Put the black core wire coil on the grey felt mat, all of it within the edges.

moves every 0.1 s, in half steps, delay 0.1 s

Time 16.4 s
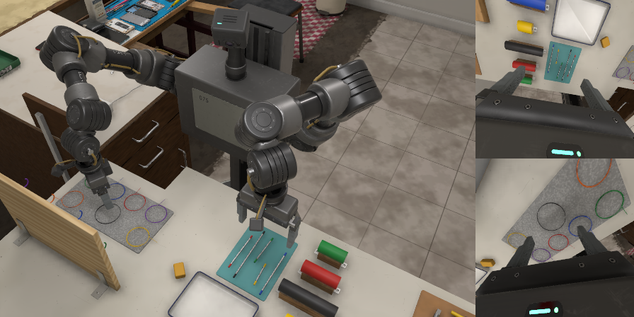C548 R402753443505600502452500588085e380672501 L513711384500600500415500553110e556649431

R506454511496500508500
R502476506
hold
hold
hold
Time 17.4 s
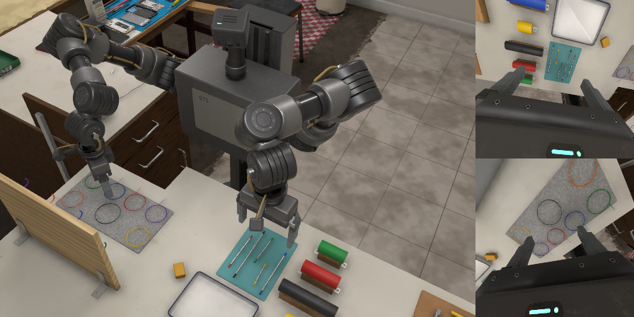C548 R403745445500600500452500588085e384665505 L513711384500600500415500553110e556649431

hold
hold
hold
hold
hold
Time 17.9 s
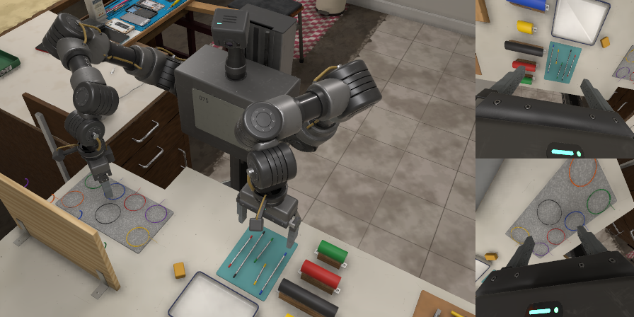C548 R403745445500600500452500588085e384665505 L513711384500600500415500553110e556649431

done
